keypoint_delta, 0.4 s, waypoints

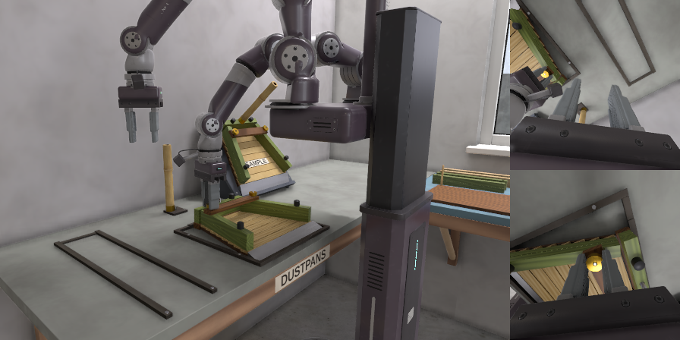R -127 298 976, -1 100 0, -61 0 79, 24. L -276 99 884, 0 100 1, -100 0 -7, 43. Base. Camera 388, 0 20 98, 100 0 0

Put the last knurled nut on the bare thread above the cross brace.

R500500500507500491493500509 L500500500 B500500500
